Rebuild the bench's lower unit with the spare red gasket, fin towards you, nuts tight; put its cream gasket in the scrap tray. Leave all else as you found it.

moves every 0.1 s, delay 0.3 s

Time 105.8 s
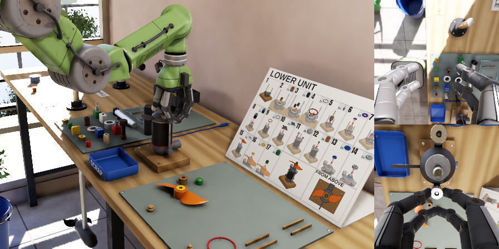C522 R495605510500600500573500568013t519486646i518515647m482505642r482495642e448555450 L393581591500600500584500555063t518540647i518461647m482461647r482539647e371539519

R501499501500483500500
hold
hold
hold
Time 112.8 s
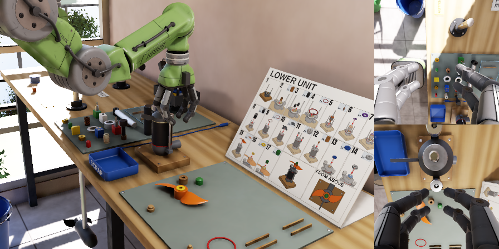C522 R496603507500600500584500555025t518480646i518520647m482520646r482480646e448558447 L393581591500600500584500555063t518540647i518461647m482461647r482539647e371539519

R485499518
R487499524
R501500524i500487497
R518499519i500487497
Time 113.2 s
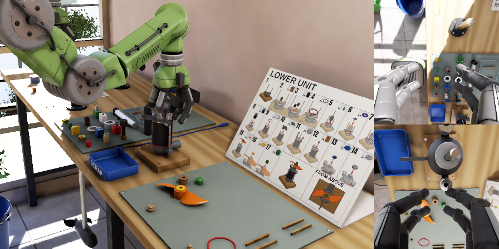C522 R492603506501600500584499554034t518480646i518529648m482520646r482480646e446559447 L393581590499600500584500555063t518540647i518461647m482461647r482539647e371540520

R523498504i500495499
R520499488i500501500
R515500479i500503501
R512500475t499503500
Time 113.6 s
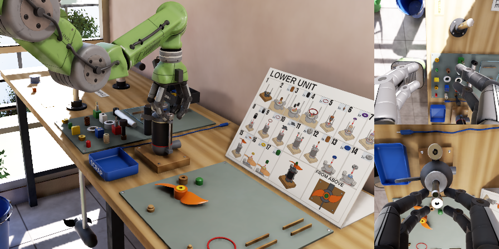C522 R494603516500600500584500555024t518479646i518518646m482520646r482480646e450553454 L392581591500600500584500555063t518540647i518461647m482461647r482539647e370540520

R498500474t498509498
R481500480t499509498
R475500494t500502499
R479499509
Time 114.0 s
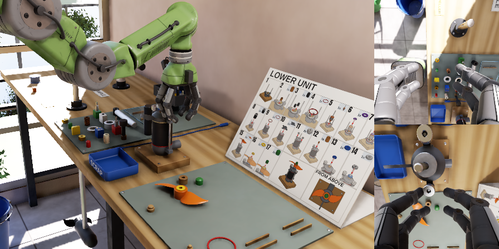C522 R498603507500600501584500555026t518478647i518520647m482520646r482480646e450557448 L393581591500600500584500555063t518540647i518461647m482461647r482539647e371540520

R484498518t500499501
R487499523
R502500522i500487497
R519499518i500488497
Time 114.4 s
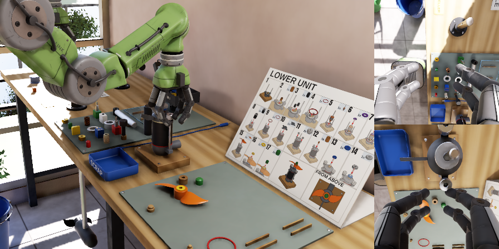C522 R492603507501600500584499554035t518480646i518531649m482520646r482480646e446559447 L393581590499600500584500555063t518540647i518461647m482461647r482539647e371540520

R524499504i500497499
R520499489i500501500
R515500479i500502501
R512500474t499503499
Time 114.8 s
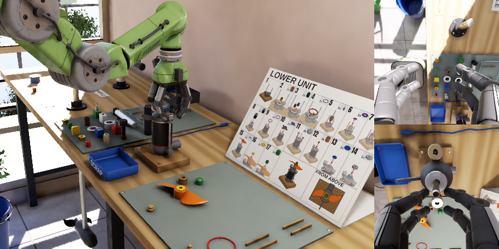C522 R495603515500600500584500555023t518479647i518518646m482520646r482480646e450553454 L392581591500600500584500555063t518540647i518461647m482461647r482539647e370540520

R498500473t498509497
R481500479t499509497
R476500493t500502499
R479499509t500499501
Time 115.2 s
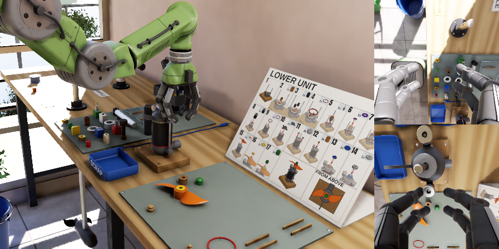C522 R498603507500600501584500555026t518478647i518520647m482520646r482480646e450557448 L392581591500600500584500555063t518540647i518461647m482461647r482539647e371540519

R484498519
R487499523
R502501522i500487497
R520500517i500490498
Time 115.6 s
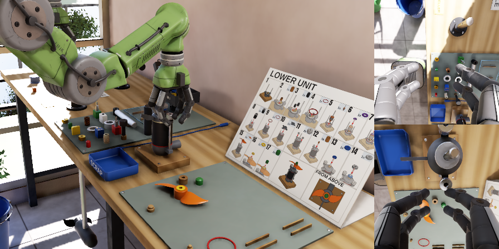C522 R492603506501600501584499554034t518480646i518530648m482520646r482480646e446559448 L393581590499600500584500555063t518540647i518461647m482461647r482539647e371540520

R524499504i500497500
R520499488i500501500
R515500479
R512499476500501499500t499504499i500502500
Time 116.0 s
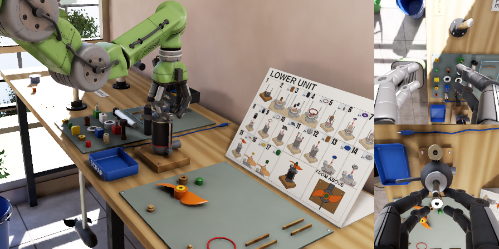C522 R494603515500600500584500555023t518479647i518518646m482520646r482480646e450553454 L392581591500600500584500555063t518540647i518461647m482461647r482539647e370540520

R501500481500506499500t499510497
R488501491500511500500t500508497
R484501501500514500500t500502499
R486499507500514500500t500499501
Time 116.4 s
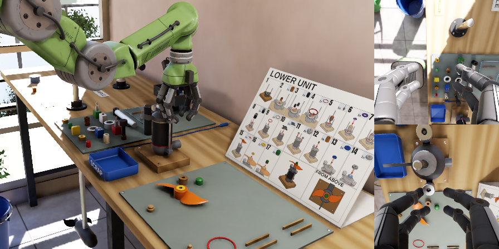C522 R499603508500600500584500554027t518477647i518520646m482520646r482480646e451556449 L392581591500600500584500555063t518540647i518461647m482461647r482539647e371540520

R491500506500509500500
hold
R500499498
hold
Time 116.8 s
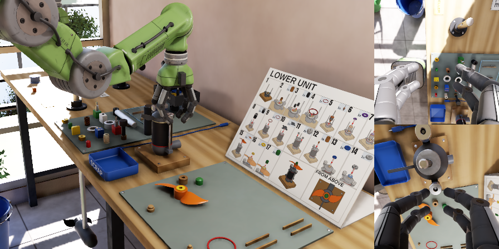C522 R494603509500600500593500536025t518480646i518520646m482520646r482480646e448558449 L393581591500600500584500555063t518540647i518461647m482461647r482539647e371540520

hold
R500501499t500503500i500498500m500498500r500502500
R500502499t500505500i500496500m500496500r500504500
Rt500505500m500496500r500504500
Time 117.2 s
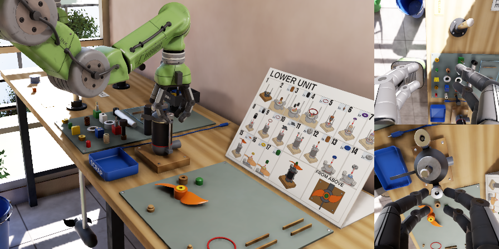C522 R494603509500600500593500536025t518479647i518520646m482520646r482480646e448558449 L393581591500600500584500555063t518540647i518461647m482461647r482539647e371540520

Rt500501500i500496500m500496500r500504500
Ri500501500m500496500r500504500
Rm500496500r500504500
Rt500504499i500496499m500498499r500502499
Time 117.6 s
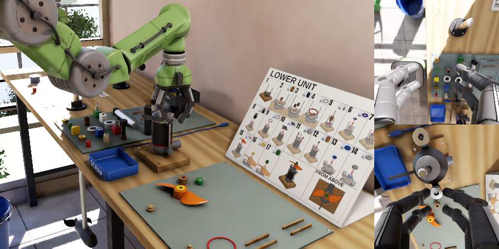C522 R494604509500600500593500536020t518483647i518518647m482516646r482484646e448558449 L392581591500600500584500555063t518540647i518461647m482461647r482539647e371540520

Rt500509497i500488496m500491496r500509496
Rt500514495i500481493m500485493r500515493
R500498499500498500500t500515494i500480492m500485493r500515493
R501497499500490500500t500515494i500479492r500511495
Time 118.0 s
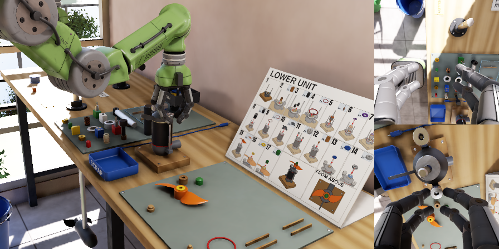C522 R494604509500600500593500536019t518483647i518518646m482512646r482488646e448558449 L393581591500600500584500555063t518540647i518461647m482461647r482539647e371540520

R502497500500480500500
R503498501500475500500
R503498501500474500500
R503497501500474499500
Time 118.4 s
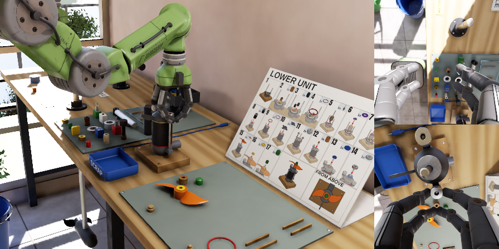C522 R494604509500600500587500549016t518485647i518516646m482506643r482494643e448557449 L393581591500600500584500555063t518540647i518461647m482461647r482539647e371540520

R503496501500476499500
R501491500500485500500
R500486499
R499488499
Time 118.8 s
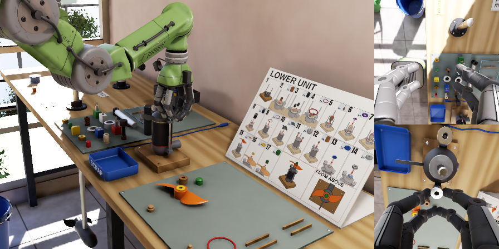C522 R496603511500600500564500577016t518485647i518516646m482506643r482494643e449556451 L393581591500600500584500555063t518540647i518461647m482461647r482539647e371540520

hold
hold
R500499498
R502499496501499500500
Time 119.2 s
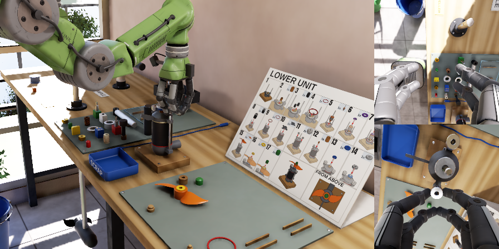C522 R496599511500600500560500580016t518485647i518516646m482506643r482494643e450555451 L393581591500600500584500555063t518540647i518461647m482461647r482539647e371540520

R511501487501496500500
R522506476500493500500
R531518468500486500500
R534530464500480500500
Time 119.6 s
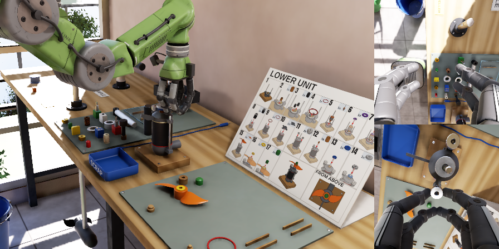C522 R499600508500600500557500582016t518485647i518516646m482506643r482494643e450555450 L392581591500600500584500555063t518540647i518461647m482461647r482539647e371540520

R534538464500476500500
R534540466500474499500
R533542466500474499500
R531542467500475499500
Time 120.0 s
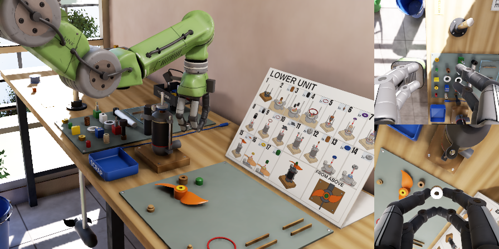C522 R513613494499600500531500595016t518485647i518516646m482506643r482494643e455557444 L393581591500600500584500555063t518540647i518461647m482461647r482539647e371540520

R527543472501480499500
R521542478501485499500
R511533487500492499500
R504520495500497499500
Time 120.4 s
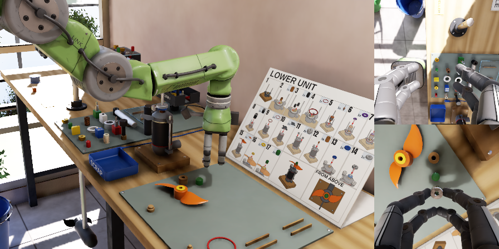C522 R525628484499600500502500600016t518485647i518516646m482506643r482494643e462555440 L393581591500600500584500555063t518540647i518461647m482461647r482539647e371540520

R500509499
hold
R498499499
hold
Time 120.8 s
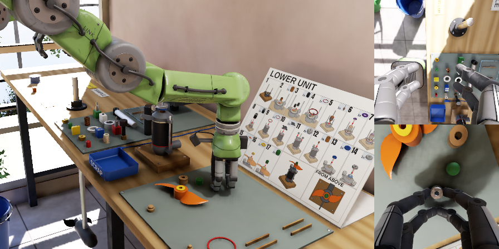C522 R528639480500600500495500600016t518485647i518516646m482506643r482494643e467551440 L393581591500600500584500555063t518540647i518461647m482461647r482539647e371540520

Rt500511496i500484494m500492497r500507497
Rt500504499i500494498m500497499r500503499
Rt500499500i500501500m500501500r500499500
Rt500499500i500501500m500501500r500499500
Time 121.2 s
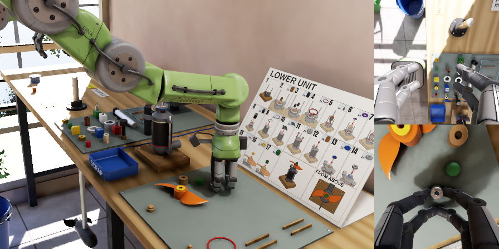C522 R528639480500600500495500600016t518484647i518517646m482506643r482494643e467551440 L393581591500600500584500555063t518540647i518461647m482461647r482539647e371540520

Rt500498500i500501500m500502500r500498500
Rt500498500i500502500m500502500r500498500
Rt500494500i500506500m500508501r500492501
Rt500493500i500507500m500511502r500489502
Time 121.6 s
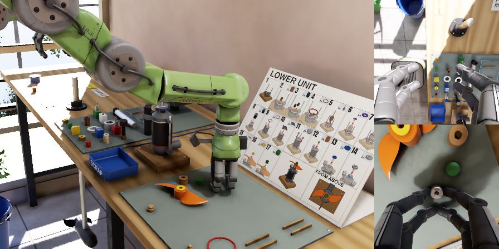C522 R528639481500600500495500600020t518483647i518519647m482508643r482492643e467551440 L393581591500600500584500555063t518540647i518461647m482461647r482539647e371540520

Rt500493499i500507499m500511502r500489502
Ri500506500m500508502r500492502
Rt501500500i500502500r500495501
Rt500502501i500498501m500503501r500497501
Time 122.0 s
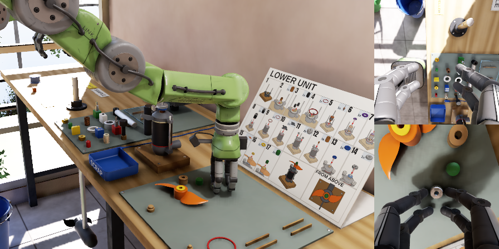C522 R528639480500600500495500600035t518475646i518525646m482519645r482481645e467551440 L393581591500600500584500555063t518540647i518461647m482461647r482539647e371540520

R499496499i500497501
R499482500500499500500i500497500
R498467503500496500500t500501500
R491460519500488500500r500499500
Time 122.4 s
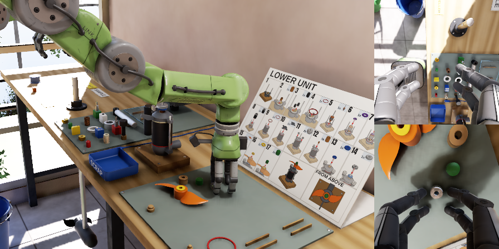C522 R528638480500600500495500600033t518476647i518525647m482522646r482478646e466551440 L393581591500600500584500555063t518540647i518461647m482461647r482539647e371540520

R483462536500480500500
R480463547500472500500
R479465550500467500500
R479466550500463500500
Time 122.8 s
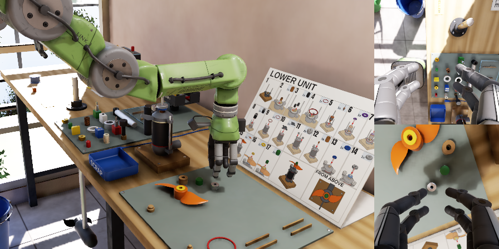C522 R524622490500600500474500597031t518477647i518523646m482523646r482477646e462553442 L393581591500600500584500555063t518540647i518461647m482461647r482539647e371540520

R479466549500460501500
R479466548500459501500
R477466548500459500500
R471469546500459500500
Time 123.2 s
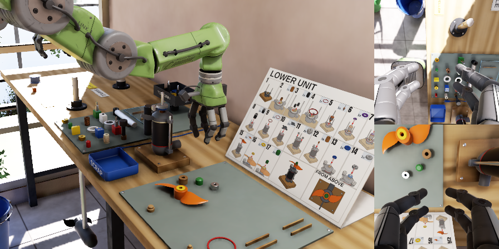C522 R516610509500600500433500574031t518477647i518523646m482523646r482477646e461546454 L393581591500600500584500555063t518540647i518461647m482461647r482539647e371540520

R463474541500460500500
R453482531501463500500
R445491521501467501500e473516506
R446505511500472501500e472522501
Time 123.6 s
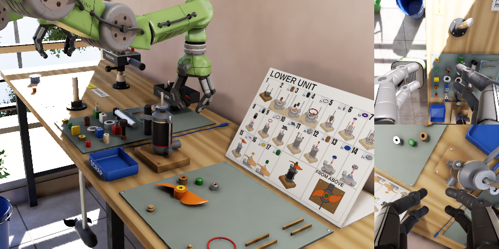C522 R504598528500600499403501525031t518477647i518523646m482523646r482477646e458535466 L393581591500600500584500555063t518540647i518461647m482461647r482539647e371540520

R455515506500479500500
R473519503500488500500
R490518500
R499511499
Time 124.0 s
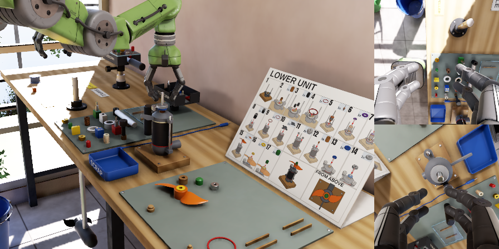C522 R482599535501600500401501484031t518477647i518523646m482523646r482477646e446543466 L392581591500600500584500555063t518540647i518461647m482461647r482539647e371540520

hold
R500500498
R499499498
R499499498t500504500i500498500m500498500r500502500
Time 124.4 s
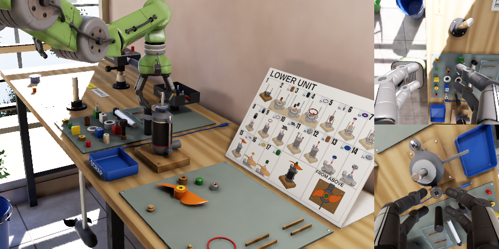C522 R480604536500600500402500481031t518477647i518523646m482523646r482477646e445545466 L393581591499600500584500555063t518540647i518461647m482461647r482539647e371540520

Rt500509499i500492500m500492500r500508500
R499501498t500512500i500488500m500488500r500512500
Rt500505500i500489500r500511500
Rt500499500i500500499m500495500r500505500
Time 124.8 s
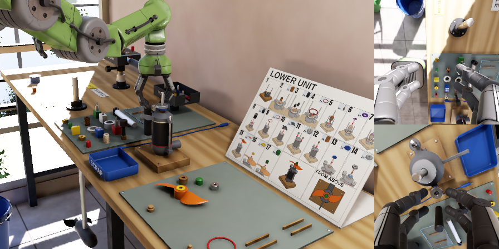C522 R480604536500600500402500481020t518483647i518519647m482518647r482481647e445545466 L392581591500600500584500555063t518540647i518461647m482461647r482539647e371540520

Rt500509496i500489495m500492496r500508496
Rt500523489i500471485m500475486r500525486
Rt500534481i500457472m500462473r500538473
Rt500537477i500453466m500463471r500537471
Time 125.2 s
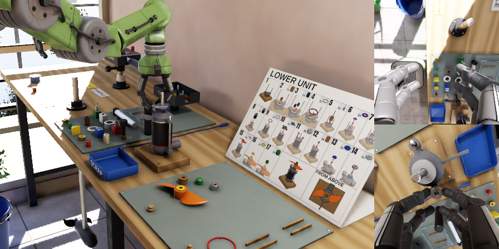C522 R480604536500600500402500481016t518484647i518516646m482507644r482492644e445545466 L393581591500600500584500555063t518540647i518461647m482461647r482539647e371540520

hold
R499499498500498500500
R497499498500490500500t500535478
R496499497500481500500
R495499497500476500500
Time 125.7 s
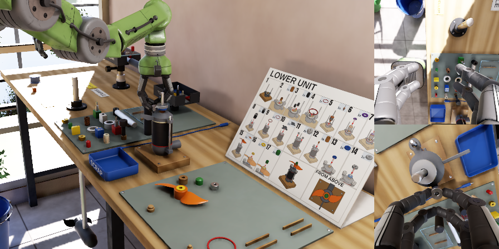C522 R480604536500600500402500480013t518487646i518516646m482504643r482495643e445545466 L393581591500600500584500555063t518540647i518461647m482461647r482539647e371540520

R495499496500475500500
R495499496500474500500
R496499495500474501500
R496499495500474501500
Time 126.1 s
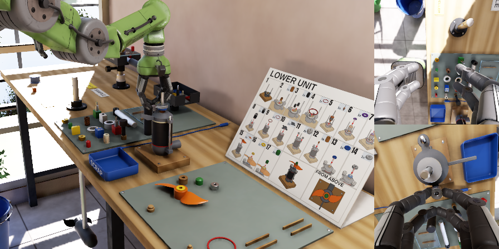C522 R479604535500600500410500455013t519486646i518516646m482504643r482495643e444546465 L393581591500600500584500555063t518540647i518461647m482461647r482539647e371540520

R496499495500474500500
R496499494500475500500
R497499494500477500500
R498499496500485500500
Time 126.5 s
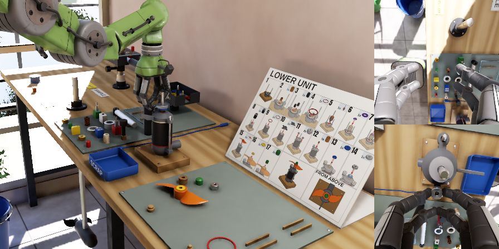C522 R477604534500600500433500426013t519486646i518515646m482504643r482495643e443547464 L393581591500600500584500555063t518540647i518461647m482461647r482539647e371540520

hold
hold
hold
Rt500519491i500473487m500480488r500520488
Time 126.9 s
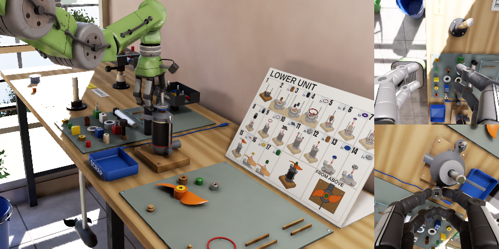C522 R477604533500600500455500411013t518486646i518515646m482504643r482495643e443548463 L393581591500600500584500555063t518540647i518461647m482461647r482539647e371540520

R499498497t500499500i500499500m500499500r500501500
R499497497i500501500m500501500r500499500
R500497498500503500500t500499500m500501500r500499500
R502498501500517500500t500500499i500502499m500501499r500499499
R503499502500532500500t500499499i500503500m500502500r500498500
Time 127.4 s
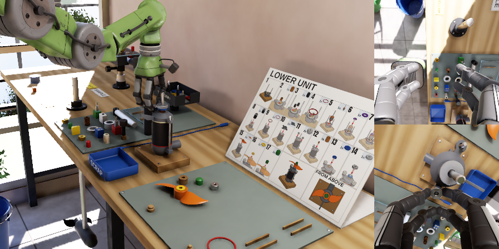C522 R477604533500600500455500411018t519483647i518516646m482506644r482493644e443548463 L393581591500600500584500555063t518540647i518461647m482461647r482539647e371540520

R504499503500540500500t500496499i500506500m500509501r500491501
R505499502500542500500t500495499i500504500m500511502r500489502
R505499501501543500500t500497500i500502500m500510502r500490502
R505499501501540500500t500500501i500500501m500507502r500494502
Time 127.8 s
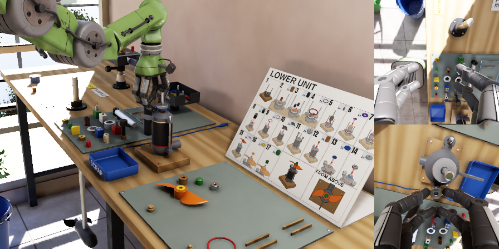C522 R478604534500600500425500433023t519481646i518520646m482510644r482490644e444546465 L393581591500600500584500555063t518540647i518461647m482461647r482539647e371540520

R503499500500525500500
Rt500501500i500499500r500498501
hold
hold
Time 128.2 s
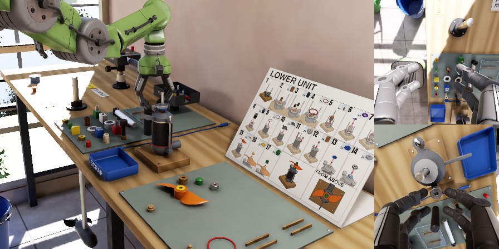C522 R480604535500600500402500479028t519478647i518522647m482520646r482480646e445545466 L393581591500600500584500555063t518540647i518461647m482461647r482539647e371540520

hold
hold
R499498499
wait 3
R500501498t500505500i500495500m500495500r500506500
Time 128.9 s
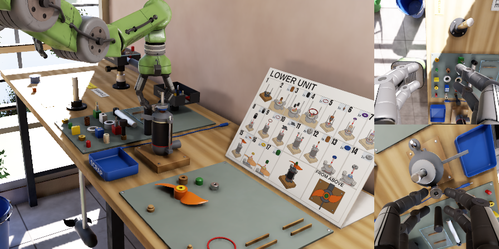C522 R480604536500600500402500480026t519479646i518521646m482521646r482479647e445545466 L393581591500600500584500555063t518540647i518461647m482461647r482539647e371540520

R501502498t500511500i500489500m500490500r500510500
R500501498500501500500t500508497i500488496m500488496r500512496
Rt500518491i500473486m500473486r500527486
Rt500529482i500458471m500463474r500537473
R500499499t500532480i500457469m500467475r500534474
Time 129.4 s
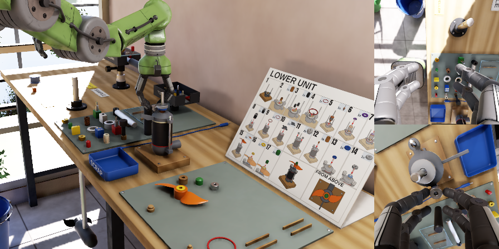C522 R480604536500600500402500480017t519484647i518517647m482514646r482486647e445545466 L393581591500600500584500555063t518540647i518461647m482461647r482539647e371540520

Rt500534480i500455469m500466476r500534475
R499498498501498500500
R498498498501490500500t500532481
R497498498500481500500i500455468m500467475
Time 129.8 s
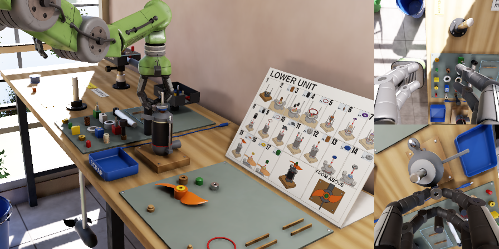C522 R480605536500600500402500481013t519485645i518515645m482505641r482495641e445545466 L393581591500600500584500555063t518540647i518461647m482461647r482539647e371540520

R496498497500476499500
R496498497500474499500
R496498497500475500500
R496498496500475500500
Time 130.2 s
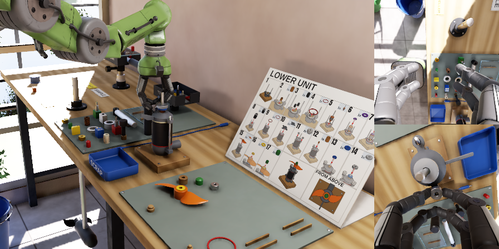C522 R479605535500600500407500463013t519486645i518515645m482504641r482495642e444546466 L393581591500600500584500555063t518540647i518461647m482461647r482539647e371540520

R497498496500475500500
R497498496500475500500
R497498495500475500500
R497498495500476500500
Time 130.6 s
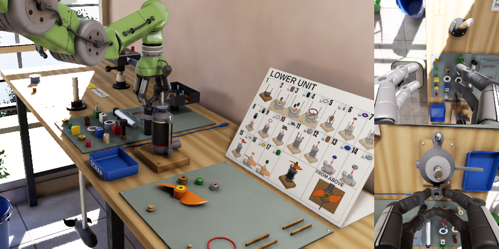C522 R477605534500600500429500429013t519486645i518515645m482504641r482495642e444547465 L393581591500600500584500555063t518540647i518461647m482461647r482539647e371540520

R498499496500485500500
hold
R499498498500499499500
hold
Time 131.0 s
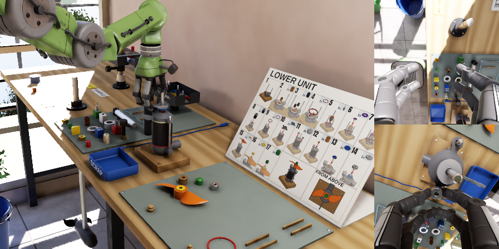C522 R477605533499600500453500412013t519486645i518515645m482504641r482495642e443547464 L393581591500600500584500555063t518540647i518461647m482461647r482539647e371540520

hold
hold
hold
hold
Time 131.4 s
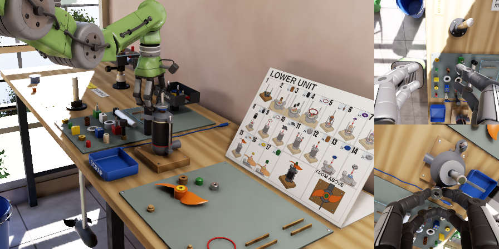C522 R477605533500600500455500411013t519486645i518515645m482504641r482495642e443548463 L393581591500600500584500555063t518540647i518461647m482461647r482539647e371540520

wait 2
R500497498t500517492i500474487m500481489r500519489
R500496498500503500500t500499500i500499500m500499500r500501500
R501496500500515500500i500501500m500501500r500499500
R503496501501527500500t500499500i500501500m500501500
R507497497501534500500t500499499i500501499m500501499r500499499
R508498491500534500500i500501499m500501499
R502498486500522500500m500501500r500499500
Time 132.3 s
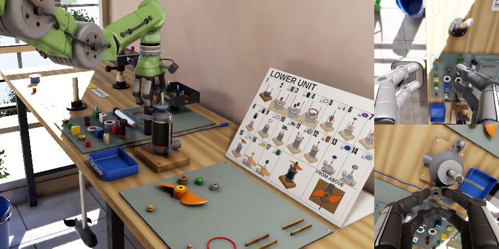C522 R477604534500600500438500421019t519483646i518518646m482507642r482493643e443547464 L393581591500600500584500555063t518540647i518461647m482461647r482539647e371540520

R493499485500509500500t500499501i500502501m500508503r500493503
R487500494t500499501i500502501m500510504r500491503
R484500508t500499501m500509503r500491503
R486500517
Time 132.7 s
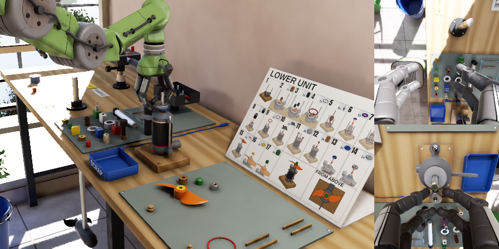C522 R479603530500600501416500445021t519482645i518518645m482508642r482492642e443550461 L393581591500600500584500555063t518540647i518461647m482461647r482539647e371540520

R487499523
R500500525t498508498
R516500520t498511498
R522498505t499504499m500501500
